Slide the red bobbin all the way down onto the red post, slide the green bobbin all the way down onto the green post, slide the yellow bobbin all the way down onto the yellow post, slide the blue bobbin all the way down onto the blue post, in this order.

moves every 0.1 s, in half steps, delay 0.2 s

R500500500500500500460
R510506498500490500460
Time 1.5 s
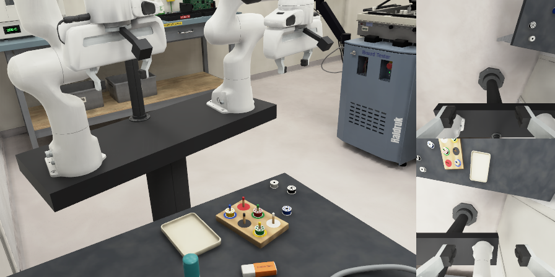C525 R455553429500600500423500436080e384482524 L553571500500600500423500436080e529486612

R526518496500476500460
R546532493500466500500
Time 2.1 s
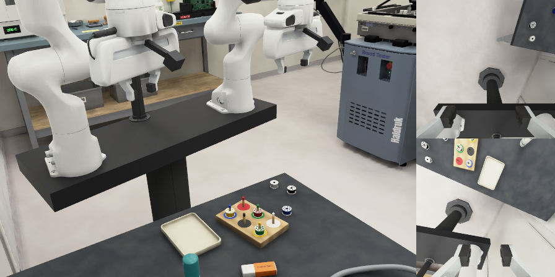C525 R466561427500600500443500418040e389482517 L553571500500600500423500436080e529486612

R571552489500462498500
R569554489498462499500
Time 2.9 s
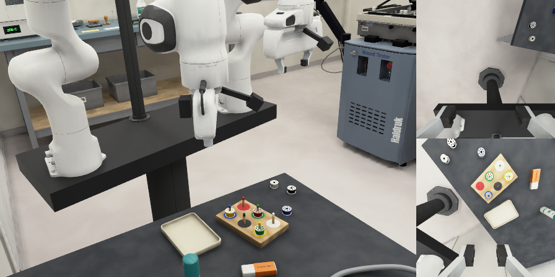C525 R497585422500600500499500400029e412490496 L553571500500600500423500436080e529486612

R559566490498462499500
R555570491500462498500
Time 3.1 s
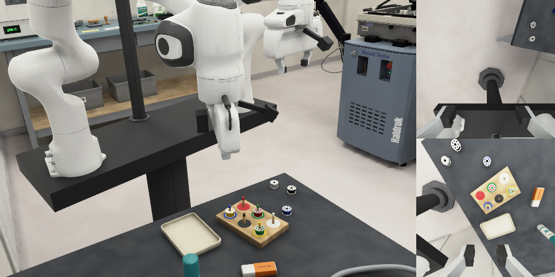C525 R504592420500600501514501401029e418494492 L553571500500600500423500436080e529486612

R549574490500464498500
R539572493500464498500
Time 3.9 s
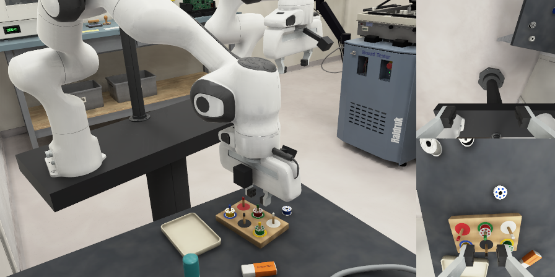C525 R519618418500600500563500422029e432512478 L553571500500600500423500436080e529486612

hold
R500500498
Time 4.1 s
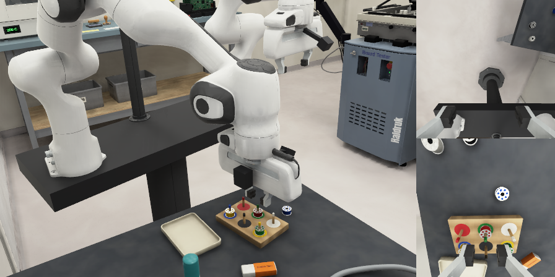C525 R519619418500600500564500423029e432512478 L553571500500600500423500436080e529486612

R500500500500500500500
R500504500
R500516500
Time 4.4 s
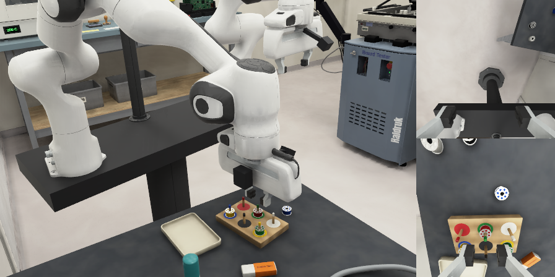C525 R519619418500600500564500423029e432512478 L553571500500600500423500436080e529486612

R500528498
R500532500
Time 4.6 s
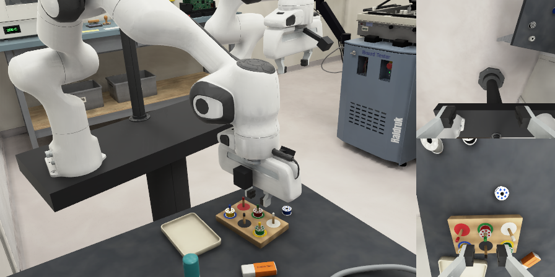C525 R519619418500600500564500423029e432512478 L553571500500600500423500436080e529486612

R500524500
R500518500
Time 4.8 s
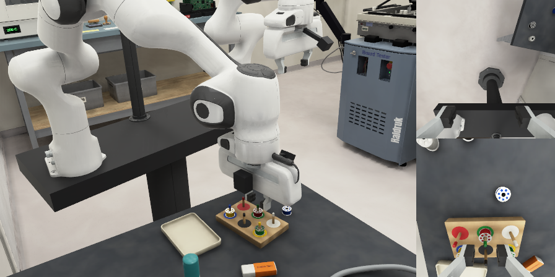C525 R519622418500600500564500423029e433514477 L553571500500600500423500436080e529486612

R500512500
hold
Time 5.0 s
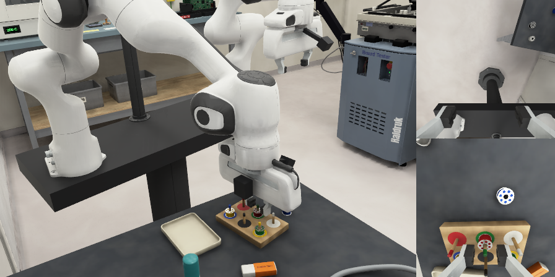C525 R519625418500600500564500423029e434515476 L553571500500600500423500436080e529486612

hold
R500500500500500500480
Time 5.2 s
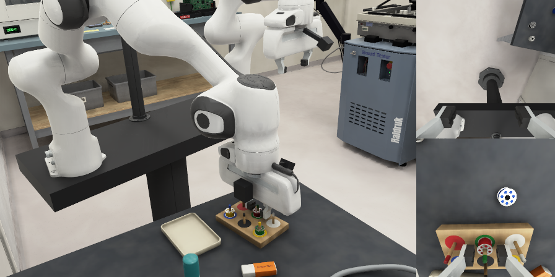C525 R519626418500600500564500423029e434516476 L553571500500600500423500436080e529486612

hold
R500502500
hold
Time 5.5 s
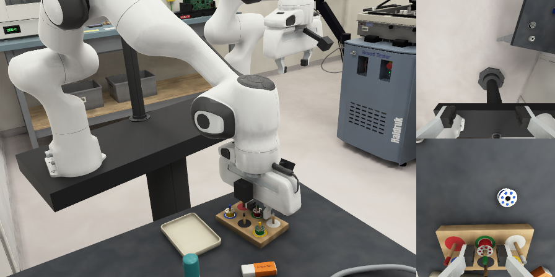C525 R519626418500600500564500423029e434516476 L553571500500600500423500436080e529486612

hold
hold
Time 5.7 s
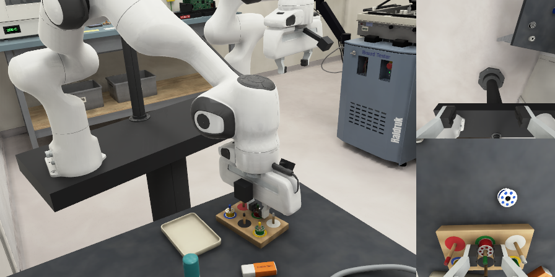C525 R519626418500600500564500423020e434516476 L553571500500600500423500436080e529486612

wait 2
R500492500
R500482500
R500470498
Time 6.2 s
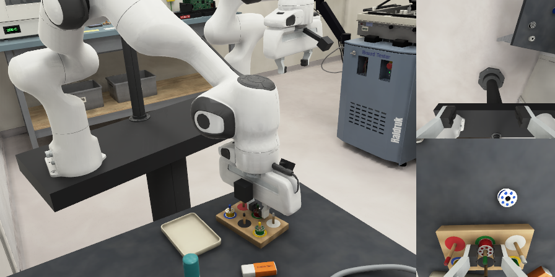C525 R519626418500600500564500423020e434516476 L553571500500600500423500436080e529486612

R500466498
R500470500
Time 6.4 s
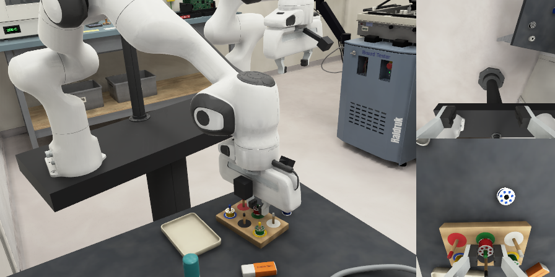C525 R519623418500600500564500423020e433514477 L553571500500600500423500436080e529486612

R499476502
R492482510
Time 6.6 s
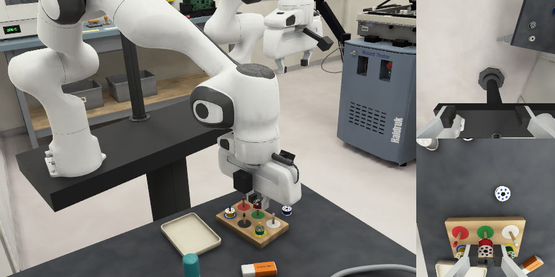C525 R519620418500600500564500423020e432513477 L553571500500600500423500436080e529486612

R482488521
R473496531
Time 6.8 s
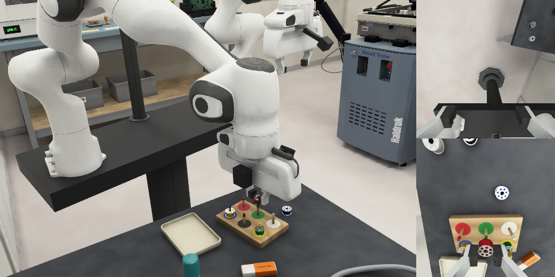C525 R519618418500600500564500423020e432512478 L553571500500600500423500436080e529486612

R469504534
R477510526
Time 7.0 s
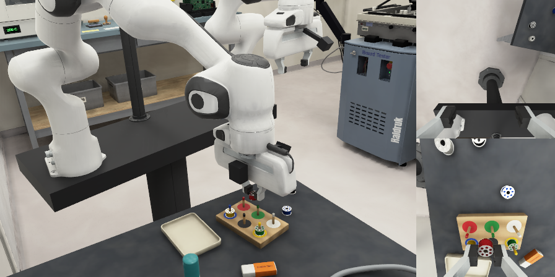C525 R516617421501600500564499423020e430509479 L553571500500600500423500436080e529486612

R489512513
R495508505
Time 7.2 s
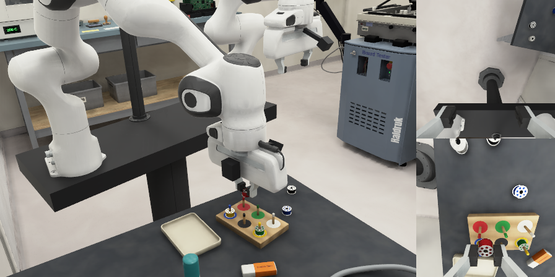C525 R513618425501600499564499423020e428506482 L553571500500600500423500436080e530486612

hold
hold
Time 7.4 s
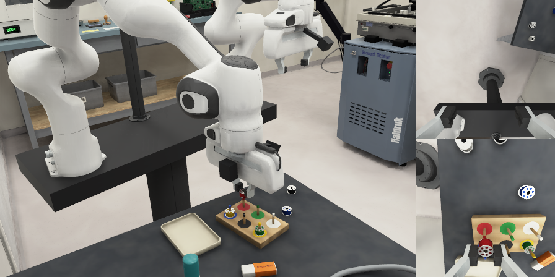C525 R512619426500600500564500423020e428506482 L553571499500600500423500436080e529486612

hold
R500506500
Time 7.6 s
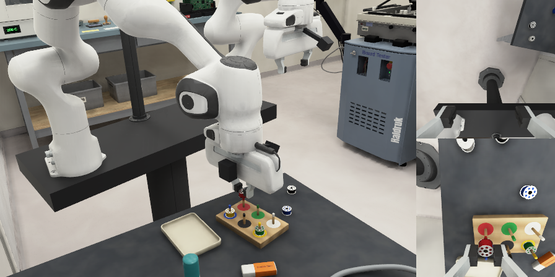C525 R512619426500600500564500423020e428506482 L553571500500600500423500436080e529486612

R502514500
R502522500
R500524500
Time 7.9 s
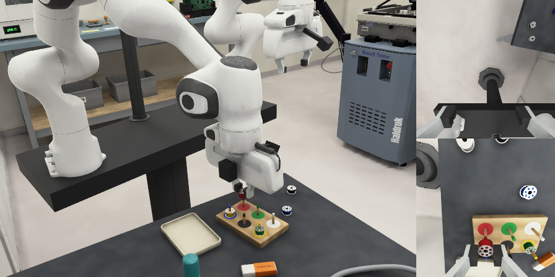C525 R512619426500600500564500423020e428506481 L553571500500600500423500436080e529486612

R500524500
R500520500
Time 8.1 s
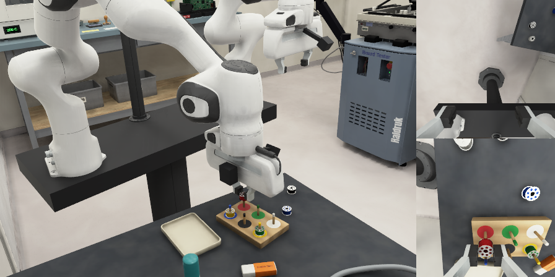C525 R512621426500600500564500423020e429507481 L553571500500600500423500436080e529486612

R500516500
R500510500500500500510
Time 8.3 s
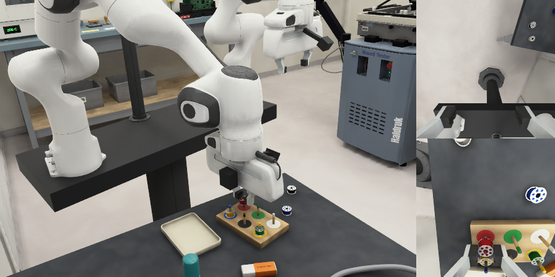C525 R512624426500600500564500423020e429508480 L553571500500600500423500436080e529486612

hold
R500500500
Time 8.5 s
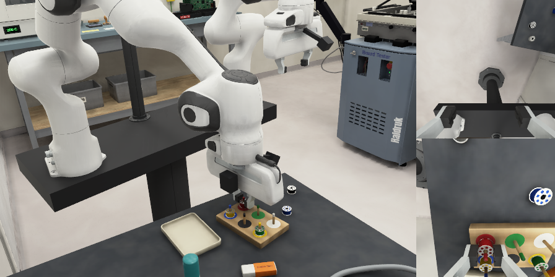C525 R512626426500600500564500423020e430509479 L553571500500600500423500436080e529486612

hold
hold
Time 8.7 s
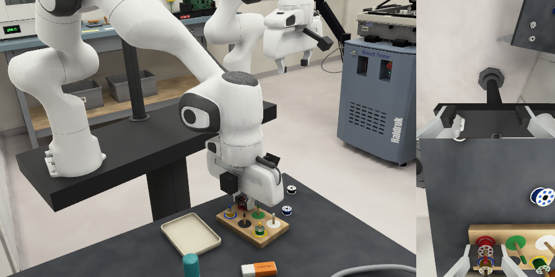C525 R512626426500600500564500423020e430509479 L553571500500600500423500436080e529486612

hold
hold
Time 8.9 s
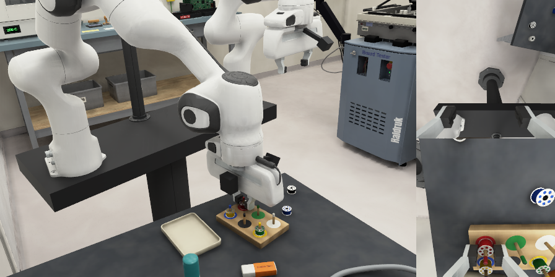C525 R512626426500600500564500423030e430509479 L553571500500600500423500436080e529486612

hold
R500486500
R500472500
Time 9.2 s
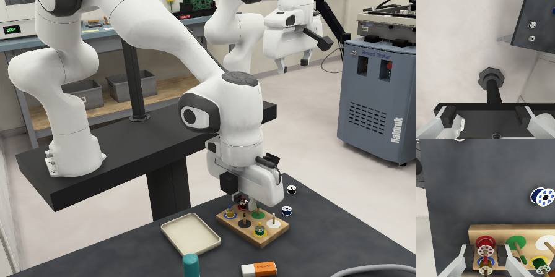C525 R512626426500600500564500423030e430509479 L553571500500600500423500436080e529486612

R500460500
R500460498
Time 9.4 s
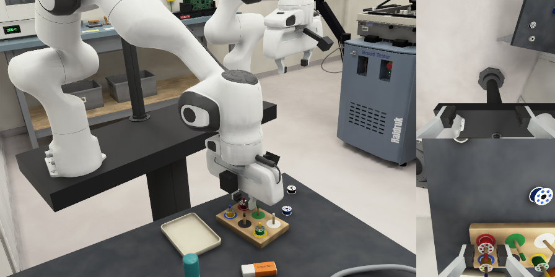C525 R512623426501600500564499423030e429508480 L553571500500600500423500436080e529486612

R504468483
R510480465
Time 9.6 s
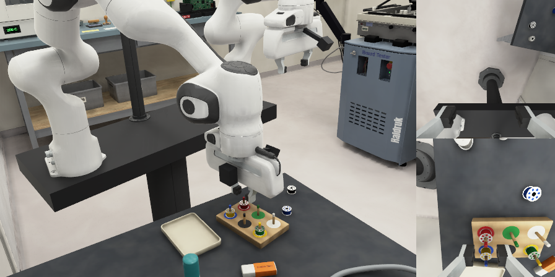C525 R512620426500600500564500423030e428507481 L553571500500600500423500436080e529486612

R516492439
R520498421
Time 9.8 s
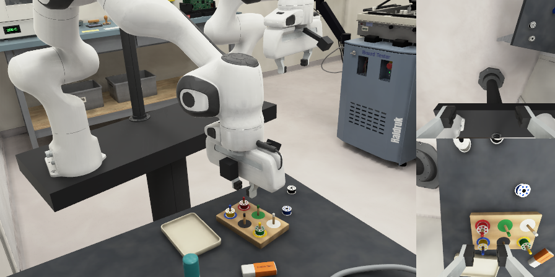C525 R513617423500600500564500423030e427506481 L553571500500600500423500436080e529486612

R520506419
R517510434
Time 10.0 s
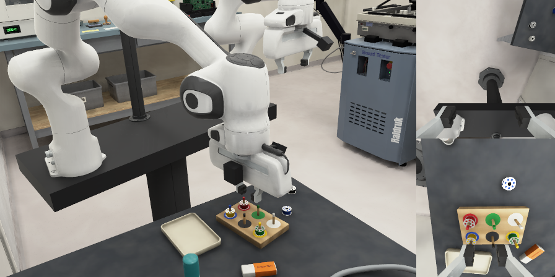C525 R515616416500600500564500423030e429509479 L553571500500600500423500436080e529486612

R512512458
R507514478
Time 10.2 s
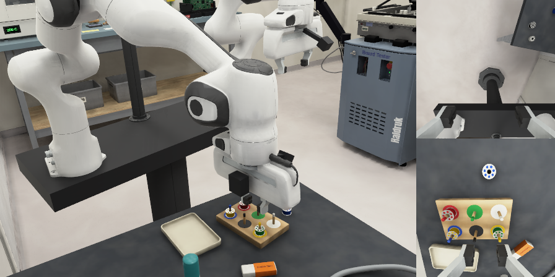C525 R517617407500600500564500423030e431514474 L553571500500600500423500436080e529486612

R502510491
hold
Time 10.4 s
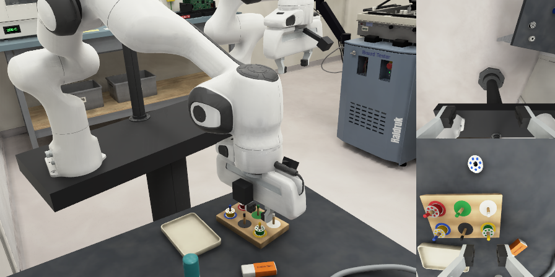C525 R518618403500600500564500423030e432518472 L553571500500600500423500436080e529486612

hold
hold
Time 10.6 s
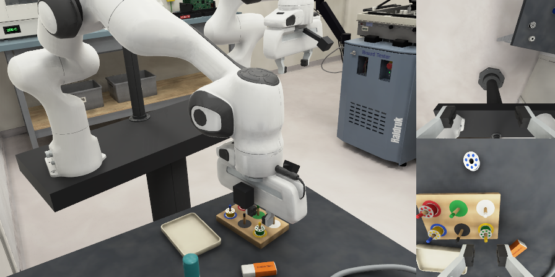C525 R518619402500600500564500423030e433520471 L553571499500600500423500436080e529486612

R502514500
R502526501
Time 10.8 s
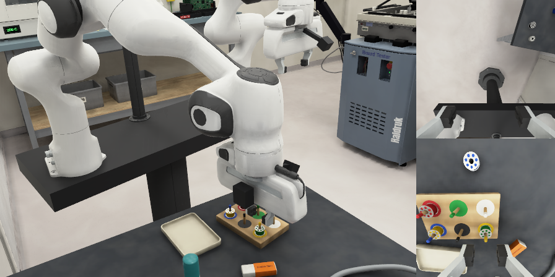C525 R518619403500600500564500423030e433519471 L553571500500600500423500436080e529486612

R500532502
R500526500
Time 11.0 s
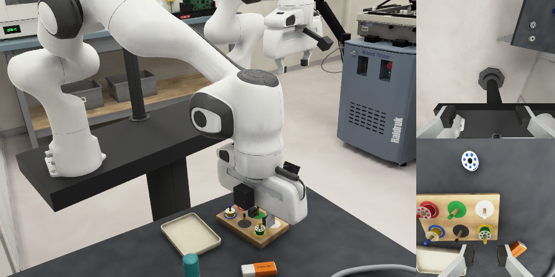C525 R518621402500600500564500423030e433520471 L553571500500600500423500436080e529486612

R502518500
R500512502
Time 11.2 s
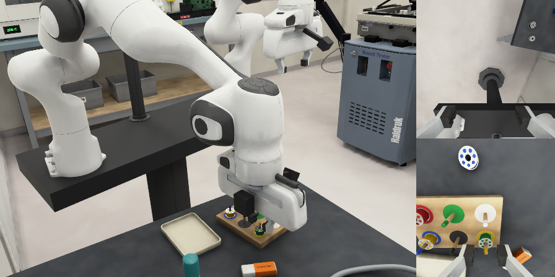C525 R518624403500600500564500423030e434522470 L553571500500600500423500436080e529486612

R500506502
hold
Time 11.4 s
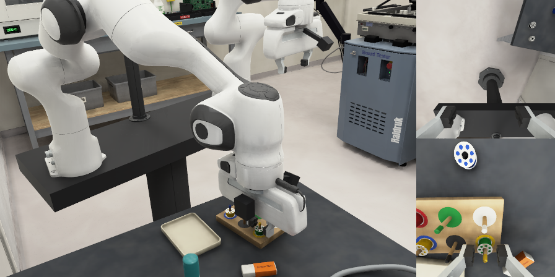C525 R518626403500600500564500423030e434523470 L553571500500600500423500436080e529486612

hold
R500500500500500500480
